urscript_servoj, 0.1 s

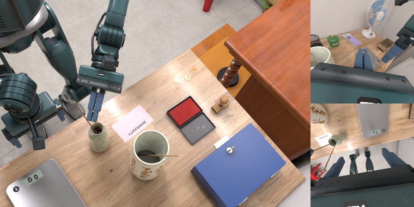R joints 123 23 -106 71 -60 98 -134, 514 -128 276, 0 0 -100, 0 -100 0, 110. L joints 140 23 -139 104 -35 -6 -11, 567 -6 290, 62 -70 -35, -75 -67 2, 2. Torso joints 408. Camera 871 -144 1120, -27 32 -91, 61 79 10
servoj([2.1550, 0.3943, -1.8458, 1.2410, -1.0534, 1.7145, -2.3328]) # right
rq_move(0) # right
servoj([2.4380, 0.4091, -2.4179, 1.8110, -0.6111, -0.0974, -0.1838]) # left
rq_move(250) # left
set_torso([0.408])

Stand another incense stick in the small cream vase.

servoj([2.4356, 0.4097, -2.4221, 1.8156, -0.6122, -0.1031, -0.1865]) # left
rq_move(255) # left
